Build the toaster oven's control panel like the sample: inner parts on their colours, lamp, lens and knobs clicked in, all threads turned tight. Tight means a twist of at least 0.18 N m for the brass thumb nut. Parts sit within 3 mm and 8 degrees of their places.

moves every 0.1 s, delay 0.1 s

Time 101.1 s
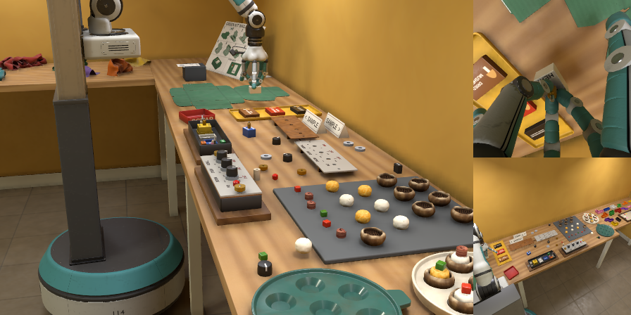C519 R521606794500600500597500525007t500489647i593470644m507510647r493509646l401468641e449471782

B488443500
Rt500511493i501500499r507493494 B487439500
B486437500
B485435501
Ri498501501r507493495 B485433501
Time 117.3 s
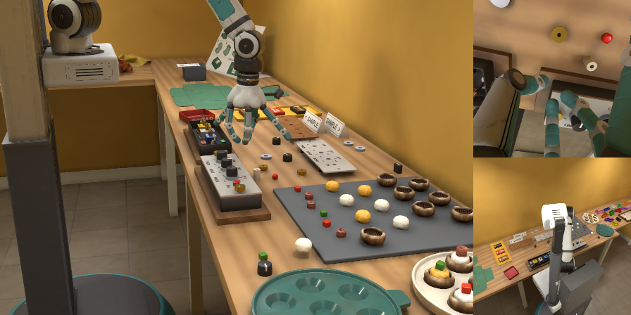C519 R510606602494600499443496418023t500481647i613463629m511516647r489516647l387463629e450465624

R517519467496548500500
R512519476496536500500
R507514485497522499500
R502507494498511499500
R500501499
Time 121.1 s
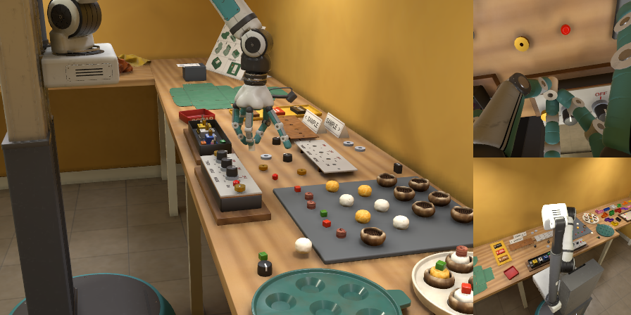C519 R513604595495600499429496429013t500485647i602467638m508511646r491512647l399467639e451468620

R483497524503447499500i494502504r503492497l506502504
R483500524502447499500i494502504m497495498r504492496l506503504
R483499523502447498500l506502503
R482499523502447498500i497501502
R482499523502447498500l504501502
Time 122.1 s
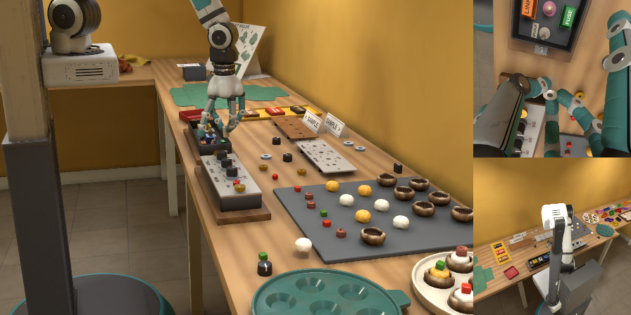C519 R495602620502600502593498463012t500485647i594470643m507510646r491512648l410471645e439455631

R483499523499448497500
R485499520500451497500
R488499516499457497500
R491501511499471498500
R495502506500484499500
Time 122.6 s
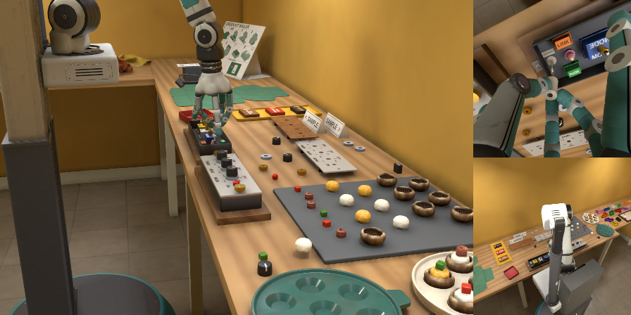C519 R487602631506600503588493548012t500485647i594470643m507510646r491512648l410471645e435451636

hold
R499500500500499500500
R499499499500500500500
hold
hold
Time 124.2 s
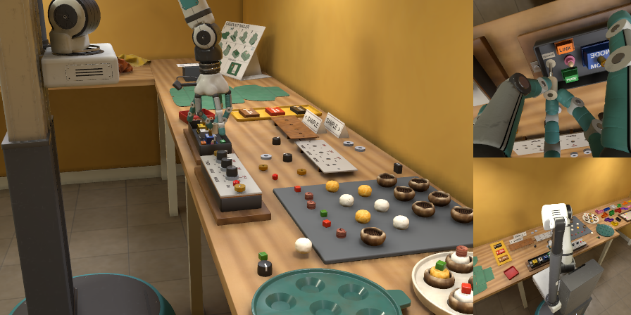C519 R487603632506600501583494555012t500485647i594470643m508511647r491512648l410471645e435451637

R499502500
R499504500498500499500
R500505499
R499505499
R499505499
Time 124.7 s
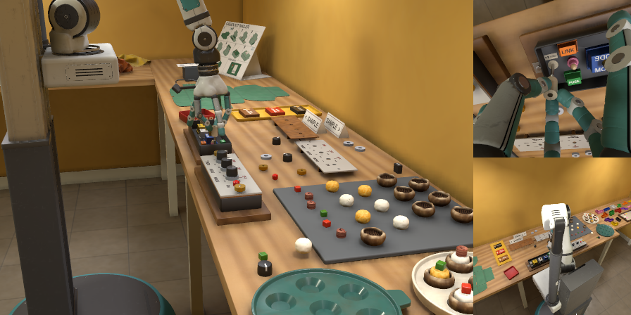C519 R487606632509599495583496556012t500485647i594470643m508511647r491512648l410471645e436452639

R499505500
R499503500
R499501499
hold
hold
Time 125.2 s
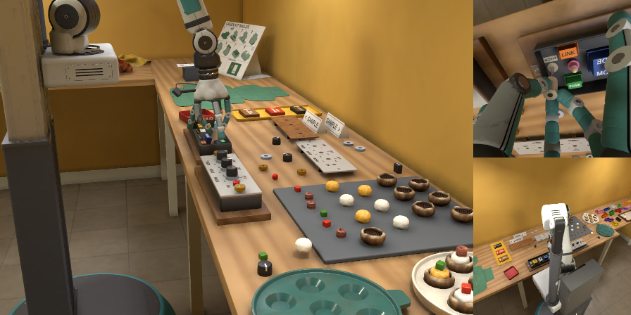C519 R487608632509599495583496556012t500485647i594470643m508511647r491512648l410471645e438453639

hold
R499502500t499512493i501500499m497494496r505489494l499500499
R499505500t499515491m495492494r507487492
R499510499t499515491i500500499l500500499
R499514499t499514492i498500501m496492496l501500500
R499516499t499510494i496501502m499495498r505490494
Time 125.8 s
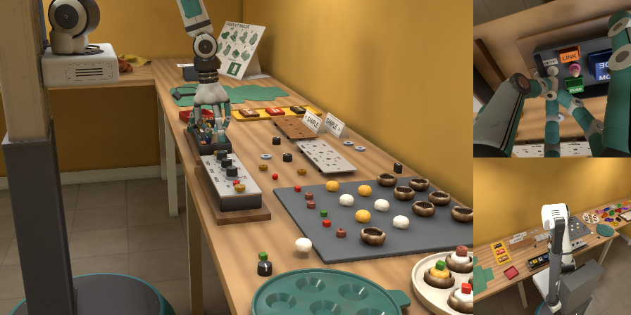C519 R487611632509600495583496556011t500486647i594470643m507510646r491512648l410471645e440455639

R499516499t499510494i496501502
R499512499t499511494m498495497
R499507500t499508496m498496498r503492496
Rt500503499i501500500m499499500r501497499
Rt500499500m500501500r499500500
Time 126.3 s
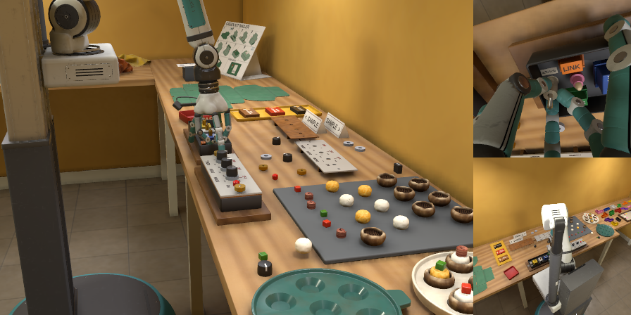C519 R487618632508600495583496556012t500485647i590471645m508510646r492512647l411471645e447460638

R499499499r500501500
R499499499m501501499r500501499
Rt500499499r499501499
R499498499t500497500m502502500r498502500
R499496499t500494500i507497496m503504501r496504500l492498496
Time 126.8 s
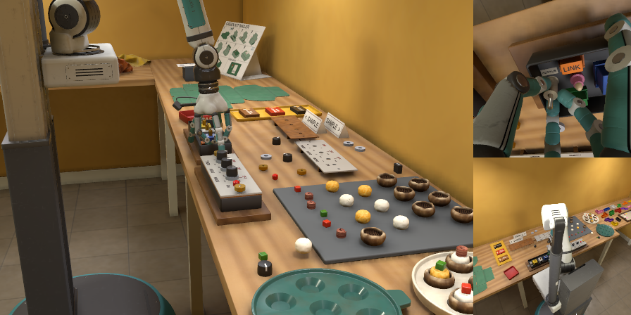C519 R487618632509599495583496556017t500483646i591470645m509512646r490515647l411471645e446460638

R499492500t500493500i514495491r497503499l485495491
R499486500t500494500i515495490m502503500r499501499l484495490
R499481499i513496490l486495490
R499479499t500501500i507498494l490497492
R499480500t500503500i504499496
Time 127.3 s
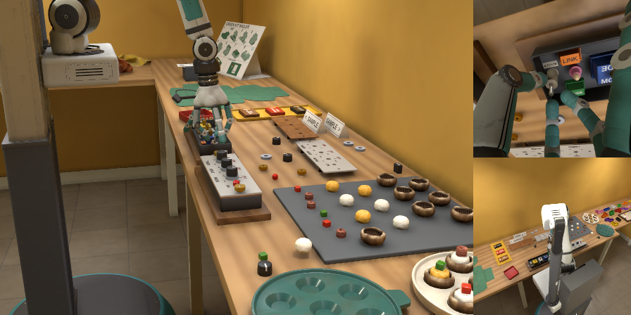C519 R486611632509599495583496556027t500477646i608465634m512516646r488517647l393465634e442456638

R500485500i504499496l496499497
R500491499i506498494
Ri507498494
hold
Ri504499496
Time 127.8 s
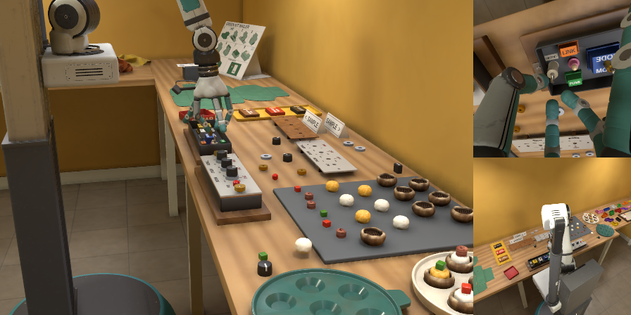C519 R487606632509599495583496556025t500480646i610464631m512516646r488517646l387463629e436452639

hold
Rt500499501m501501501
Rt500485505i502499498m509512505r491512505
Rt500452505m528539505r472539505l500500499
Rt500428494i502499497m546563492r454563492
Rt500429482m547565478r453565478
Rt500449475m533545476r467545476
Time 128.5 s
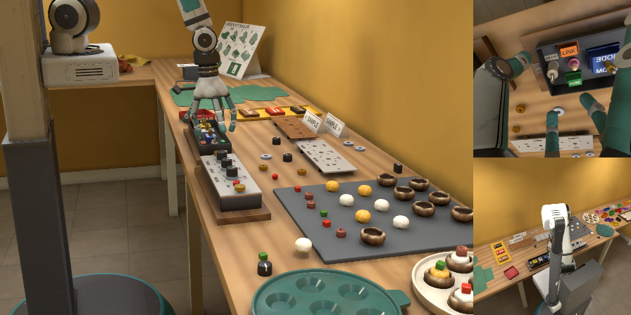C519 R487606632509599495583496556112t500434652i611464631m537551653r463551653l389464631e437452639

Rt500475483m516522483r484522483
Rt500489491
Rt500492494
Rt500493494
R501499502500503500500t500513510i489504506m491488510r509488510l511503506
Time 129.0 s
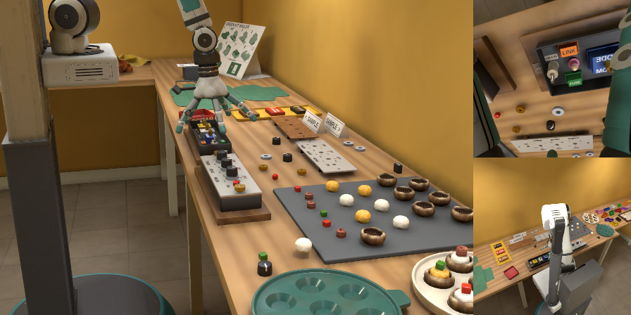C519 R487606632509599495583496556158t500384629i609465633m569595629r431596629l391465633e437452639

R506499507501510500500m491488510
R515499514502521499500t500512508i491503504l509503504
R525499523503534499500t500504502
R533500530504543500500
R536500533504546500500r500499500
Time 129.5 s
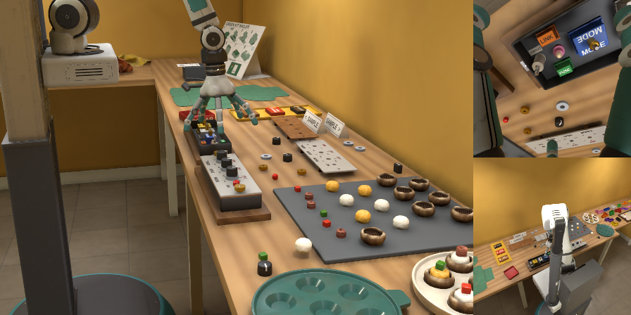C519 R493606638508600495596494528158t500397639i598468639m561584638r439584638l402468639e440454642

R537499534504547499500
R538499535504548499500
R538499535504548500500
R539499535504548500500
R539499535503549500500
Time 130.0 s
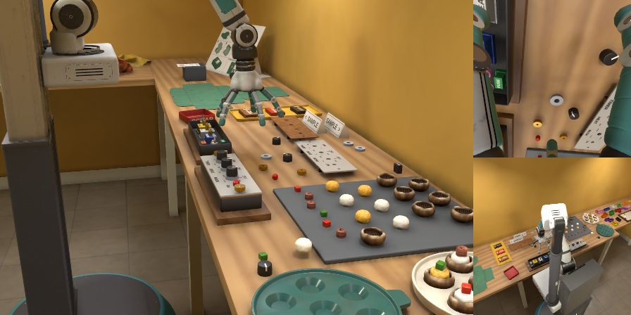C519 R514606657503600496582495443158t500397639i598468638m561584639r439583639l402468638e450463651

R539499535502549500500
R539499535502549500500
R538500535502549500500
R538501535502548500500
R536504533501547501500
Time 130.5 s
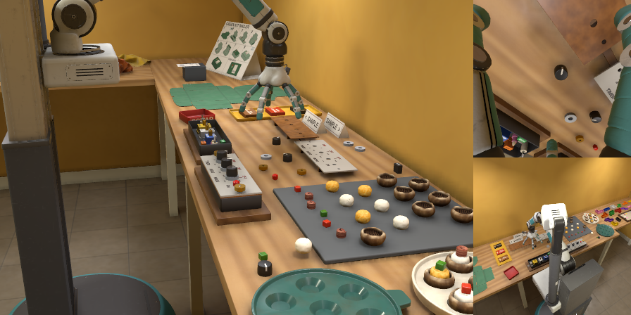C519 R535606677500600498504498400158t500397639i598468638m561584639r439583639l402468638e460477660

R531513528501542501500
R524519521501534500500
R513518512501520499500
R505512504500509499500
R501505500
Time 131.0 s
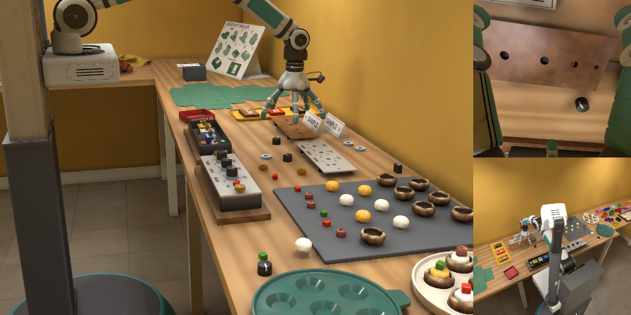C519 R550614691497600500441499419158t500397638i598468638m561584639r439583639l402468638e468495666

hold
hold
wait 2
R499499498
hold
R500498498
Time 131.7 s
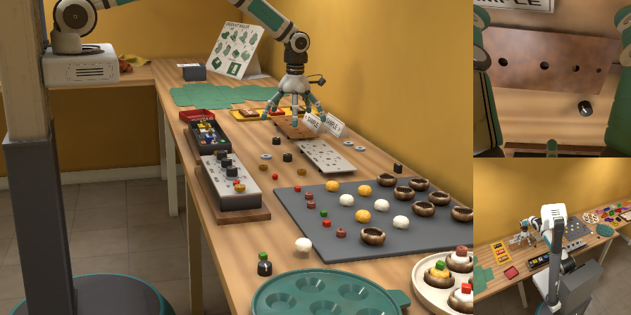C519 R550615691498600500439499421158t500397638i598468638m561584639r439583639l402468638e469497667

hold
hold
hold
R499501499
R499503499501500500500
R499503499
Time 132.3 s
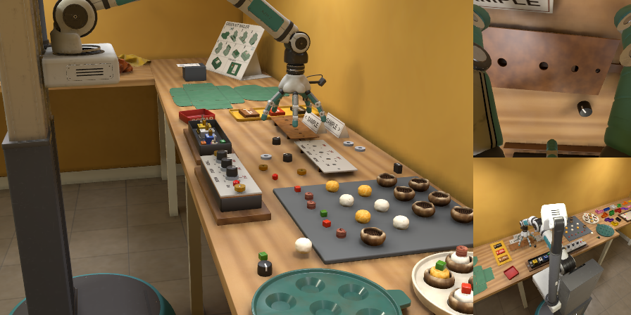C519 R550616691498600500439499421158t500397638i598468638m561584639r439583639l402468638e469497666

R499503499
R499503499
R499504499
R499504499
R499504499
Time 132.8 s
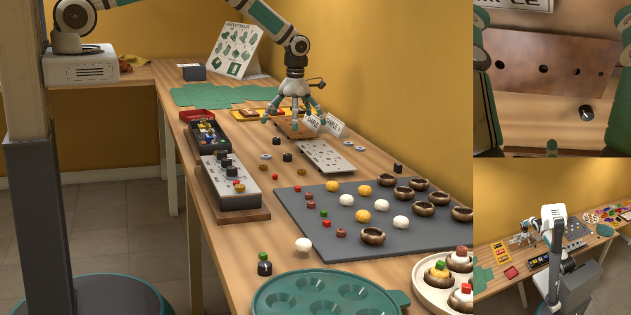C519 R550618691498600501439499421158t500397638i598468638m561584639r439583639l402468638e470498666

R499504499
R499504499
R499505499
R499504499
R499504499
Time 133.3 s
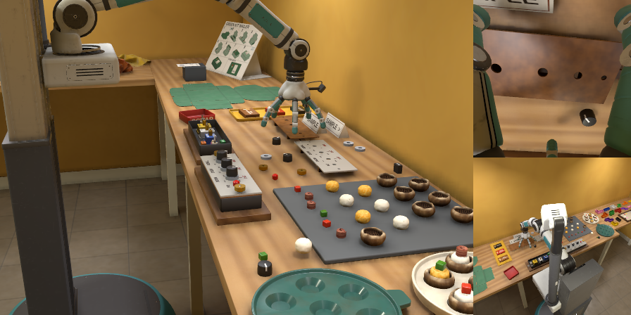C519 R550621691498600501439499421158t500397638i598468638m561584639r439583639l402468638e470500667

R500504499
R499504499
R499504499
R499504499
R499504499
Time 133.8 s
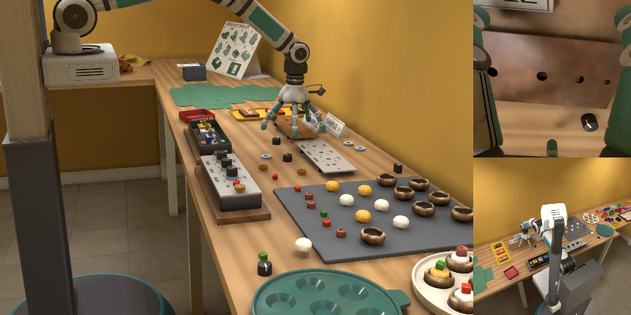C519 R550624691498600501439499421158t500397638i598468638m561584639r439583639l402468638e471502667

R500504499
R500504499
R499504499
R499504499
R499503499
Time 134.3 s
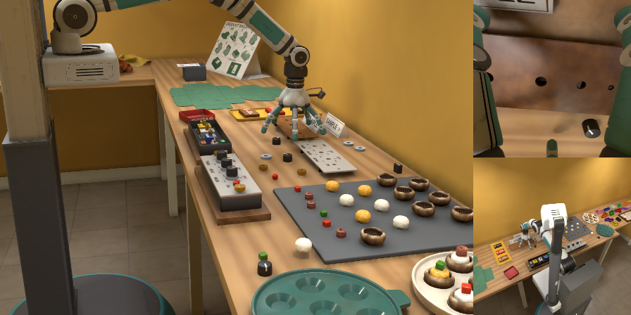C519 R550626691498600501439499421158t500397638i598468638m561584639r439583639l402468638e471504667

hold
hold
Rt500501501i499500501m498497502r501500501l501500501
Rt500504503i496501503m496494504r503497503l504501503
R499499499500501499500t500505504i495502504r503496504l505502504
Rt500505503i494502504m497495503r504495504l506502504
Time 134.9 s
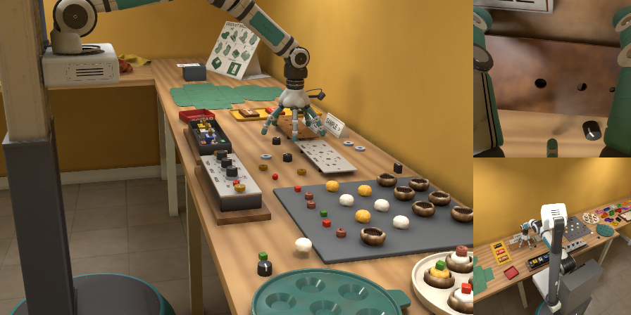C519 R550627691498600501438500421158t500400641i595469641m558579642r441581641l405469641e471505667

R499499499500500500500t500505503i494502504m497496503r504494504l506502504
Rt500504503i494502504r504494504l506502504
Rt500499499i494502503m501501499r503495503l506502503
Ri493502502r503496502l507502503
Ri494502501m501501499r503496501l507502502
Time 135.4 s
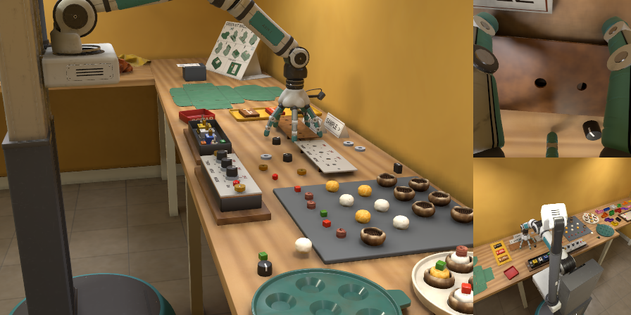C519 R550627691498600501438500421158t500403643i587472646m557578643r446574646l410472645e471505667

hold
Ri495501500m501501499r503496500
Ri499500500r503495500l506501501
Rr503496500l507501501
Rm501501500r503496500l507501501
Rm501501499r503496500l507501500
Rr503496500l507500501
Rr503496500l507500501
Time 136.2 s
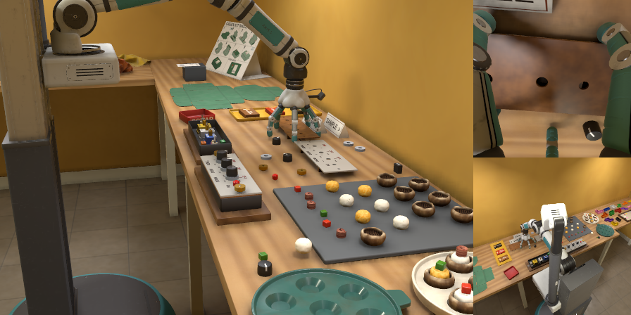C519 R550627691498600501438499421158t500401641i583473646m559580641r453564647l419476646e471505667

Rm500501500r503496500l508500501
Rm501502499r503496500
Rr503496500l508500501
Rr503496500l508500501
Rr503496500l508500501
Ri498501501r503496500l508500501
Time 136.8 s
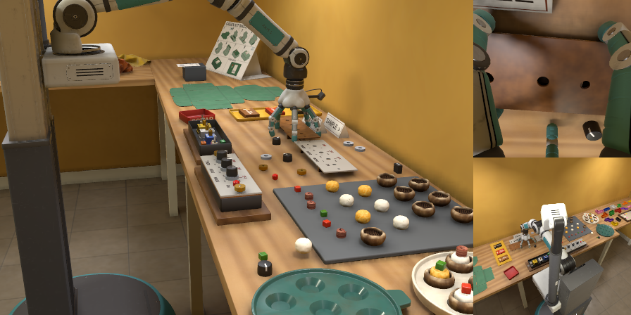C519 R550627691498600501438499421158t500401641i584472646m560582640r459557646l422477646e471505667

Rr503496500l508500501
Rr503496500l508500501
Rr503496500l508499501
Rr503496500l508499501
Rr503496500l509499501
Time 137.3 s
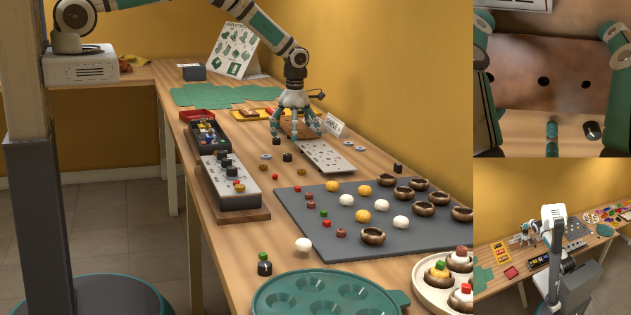C519 R550627691498600501438499421158t500401641i585472645m560582640r463551646l424479645e471505667

Rr503496500
Rr503496500
Rr503496500l509499501
Rr503496500
Rr503496500
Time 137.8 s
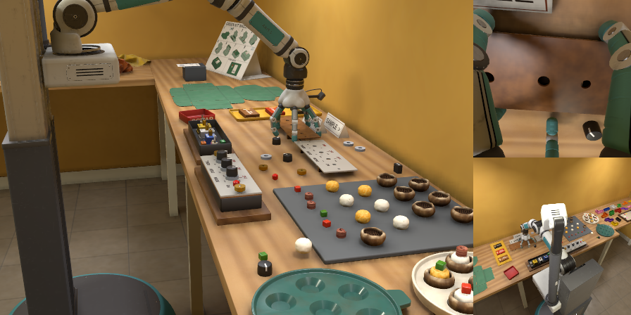C519 R550627691498600501438499421155t500400641i585472645m560582640r467545646l426479645e471505667

Rr503496500l509499501
Rr503496500
Rr503496500
Rr503496500
Rr503496500l509499501
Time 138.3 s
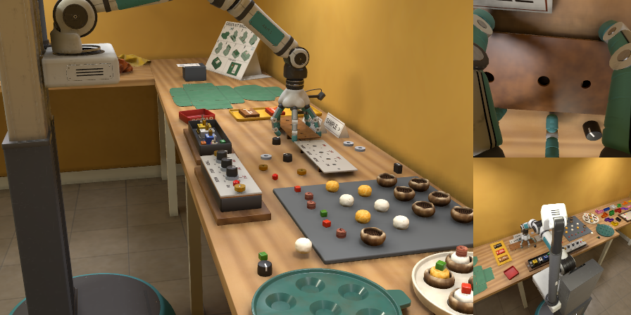C519 R550627691498600501438499421151t500400641i585472645m560582640r471540646l426480645e471505667

Rr503496500
Rr503496500
Rr503496500
Rr503496500l505497501
Rr503496500
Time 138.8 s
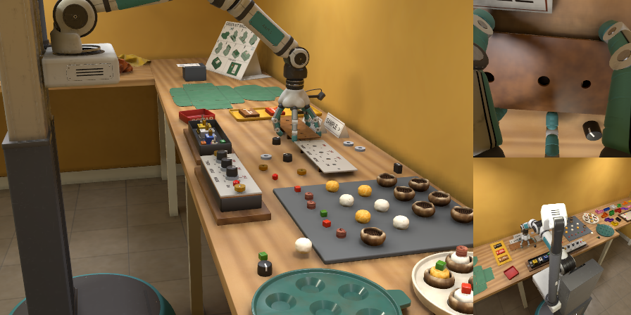C519 R550627691498600501438499421146t500400641i585472645m560582640r475534646l427480645e471505667

Rr503496500
Rr503496500l504498501
Rr503496500
Rr503496500
Rr503496500l504498501
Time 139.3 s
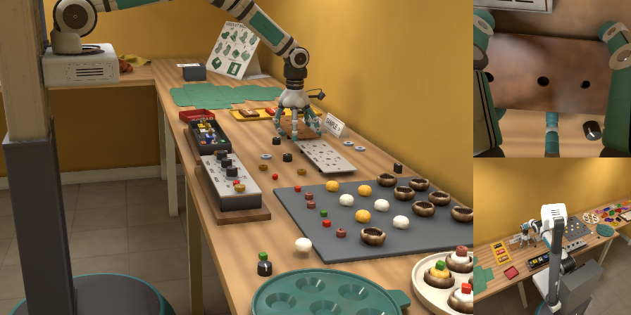C519 R550627691498600501438500421141t500400641i584472646m560582640r480528646l425480645e471505667

Rt500506503i497501502m499499501r500499500l505498502
Rt500519507i491503503m496495503r503496498l511500502
Rt500523507i486505504m493491505r506492496l517502502
Rt500522507i484506504m492489506r509488494l520501502
Ri487505503r509487494l520498502
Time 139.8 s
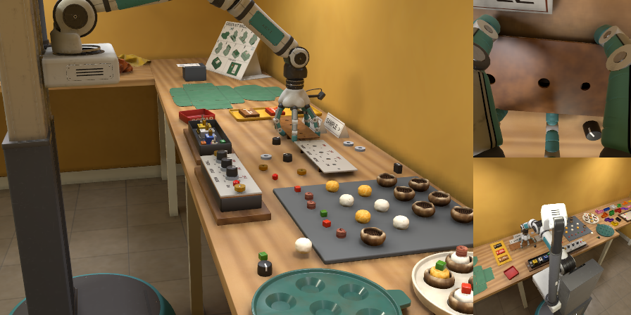C519 R550627691498600501438500421135t500406643i579474647m558580641r480528647l426484646e471505667

R499497498m492489506
R499493498i490506502m492490505r509488494l517494501
R499489499499500501500r509489494l516493501
R499484500
R499476500i492507502r510490495
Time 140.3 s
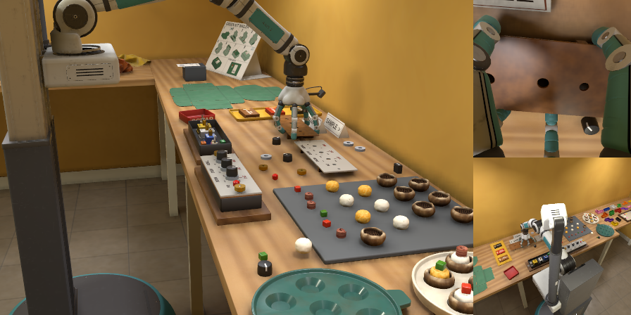C519 R550624691498600500438499421134t500406643i578474648m556579642r479527647l429485647e471503667

R499468498
R494465495
R487468491t499518505l516492501
R476477483
R465487475500499500500t499518505i492507502m492490505r511491495l517491501
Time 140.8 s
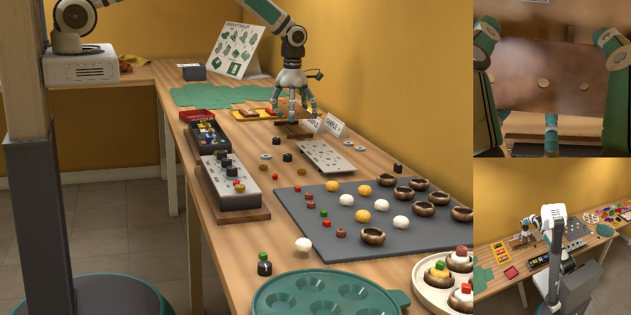C519 R546609688498600500438499421134t500406643i578475648m556579642r479527647l429485647e467491665

R456494468
R451497465
R450499465t499518505l517490501
R449499465t499517505r511492495
R449499465t498517505i493507502
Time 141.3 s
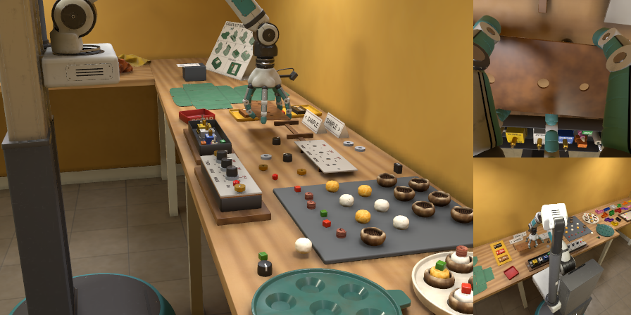C519 R522607671498600500439499421134t500406643i578475648m555580642r479527647l429485647e456471658

R450499465500499501500t498517505i493508502
R454499468t498517505
R459499472t498517505
R470500479t498517505
R482502487500500500500t498517505
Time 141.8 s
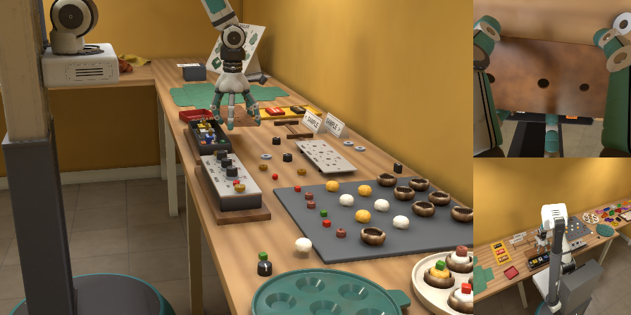C519 R498607654498600500440499420134t500406643i578476648m555580642r479528647l429485647e445459649

R492506494t498517505
R498508498t498517505r512492495
R499505500t498517505
R499501500t498517505
Rt498517505m492489505
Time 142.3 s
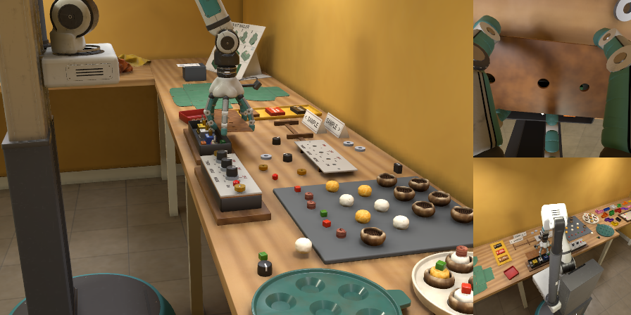C519 R495610652498600500440499420134t500406643i578476648m555580642r480528647l429485647e445459648

Rt498517505
Rt498517505i493507502
Rt498517505
Rt498517505
Rt498517505
Rt498517505
Rt498517505
Rt498517505
Rt498517505
R497498499t498517505
R492496498501500499500t498517505m491489506
R483496496t498517505r511492495
R474498494501499499500t498517505
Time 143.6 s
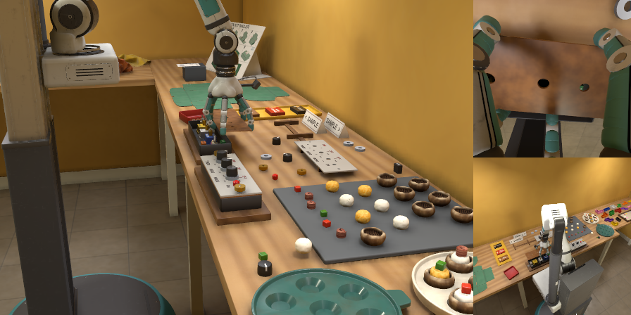C519 R494609652498600500440499420134t500406643i578476648m555580642r480528647l429485647e444458647

R471501493502499498500t498517505
R472504492502499498500t498517505m492488506
R478504494t498517505r510492496
R487504497t498517505
R494502498t498517505r511492495
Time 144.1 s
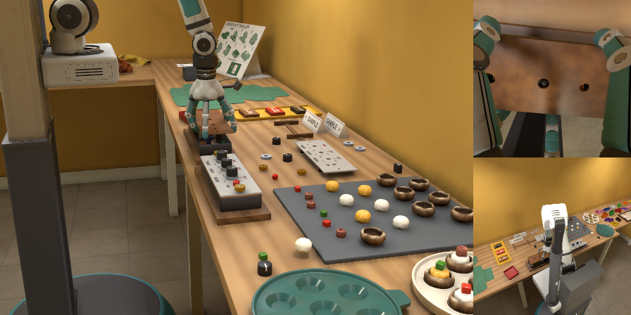C519 R480611649501600502441503419135t500406643i578476648m555580642r480528647l429485647e440454645

Rt498517505r512490495
R499499499t498517505
Rt498517505m491488506r511491495
Rt498517505r511492495
R499500500t498517505i493506502
R499501500t498517505
R500502499500500499500t498517505
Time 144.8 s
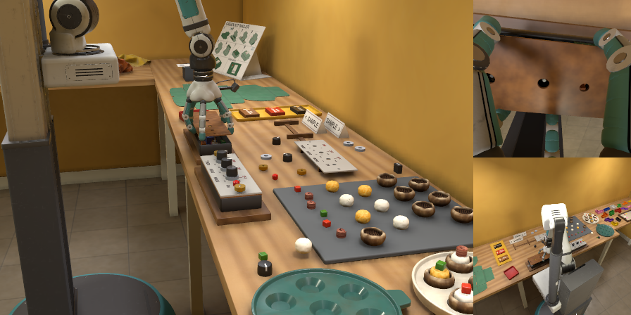C519 R479612648501600502441502419134t500406643i578476648m555580642r480528647l429485647e440455645

R500502499t498517505
R499502499t498517505
R499502500t498517505
R499502500t498517505
R499502499t498517505m491487506l518490501
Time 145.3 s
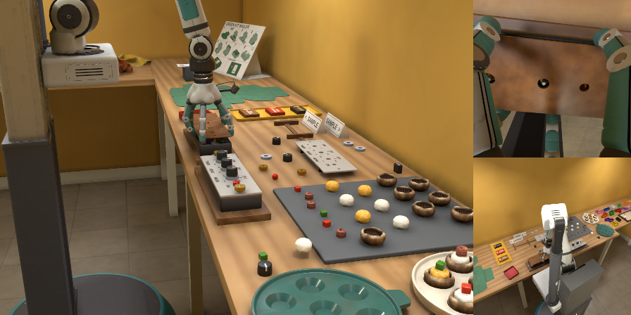C519 R479613648502600502441503419134t500406643i578476648m555580642r480528647l429485647e441455645

R499501499t498517505
Rt498517505
Rt498517505
Rt498517505
Rt498517505
R499500499t499516505i495504501m494490504r508494496l514490501
R500501499t499515505i496503501m495492504r507495497l512490501
R500502500t499514505i497503501m497494503r506495497l510491501
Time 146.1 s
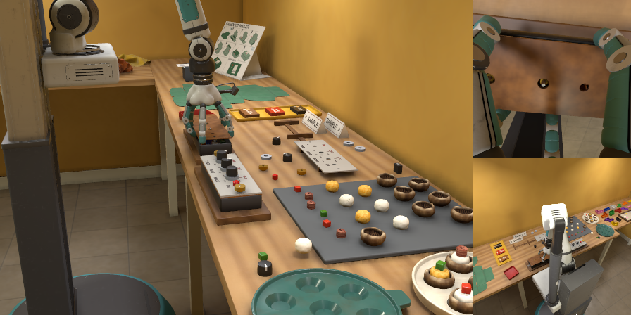C519 R479614648502600502441503419134t500406643i579476648m555580642r480528647l429485647e442456645

R499503500500500501500t499513505i498502501m497495503r506496498l509491501
R499503499i499502501m498495503r505496498l508491501
R499503499t499513504m498496502
R499504499l507491501
R499504500500499500500t499512504r504497499
